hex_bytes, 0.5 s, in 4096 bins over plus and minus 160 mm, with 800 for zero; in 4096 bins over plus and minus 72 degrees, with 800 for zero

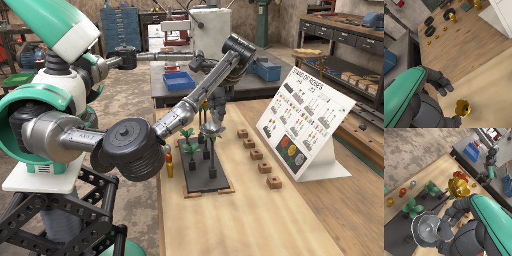R 61 343 795, 1 100 0, -27 0 96, 30, tips 15 25 124, 24 70 125, 6 69 125, -10 42 59, -22 41 53. L 125 510 1385, 0 100 0, -98 0 -18, 43, tips 15 -18 125, 24 -76 126, 6 -76 125, -10 -40 66, -21 -39 59. Base. Camera 598, -2 44 90, 100 4 0

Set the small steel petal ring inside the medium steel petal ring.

8A784383D7D2813769D7D8008008008008008008008008008008008008008008008008008008008008008CA800800800800800800800800800800800800800800800800800800
